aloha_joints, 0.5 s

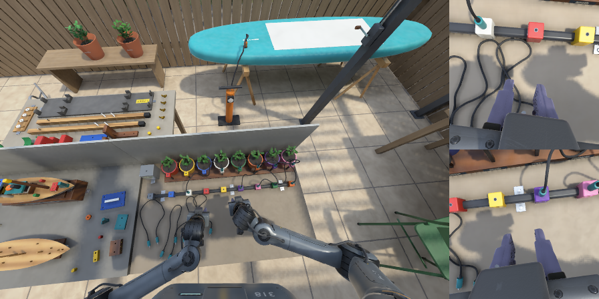R joints 7 33 -72 116 18 -78 49, 291 -63 149, 36 4 -93, 15 -99 1, 30. L joints -16 26 -60 116 59 -65 3, 246 119 125, 37 2 -93, -2 -100 -3, 30. Torso joints 624. Base. Head 0 66. Camera 220 0 954, 41 0 -91, 0 -100 0
[-0.283, 0.453, -1.045, 2.020, 1.030, -1.133, 0.061, 0.32, 0.122, 0.571, -1.265, 2.024, 0.311, -1.359, 0.861, 0.32, 0.624, 0.000, 0.000, 0.000, -0.001, 1.150]

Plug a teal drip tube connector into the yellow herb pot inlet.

[-0.264, 0.199, -0.957, 1.790, 0.961, -1.482, -0.073, 0.32, -0.421, 0.282, -0.595, 1.974, -0.003, -1.519, 0.489, 0.32, 0.624, 0.000, 0.000, 0.000, -0.001, 1.150]
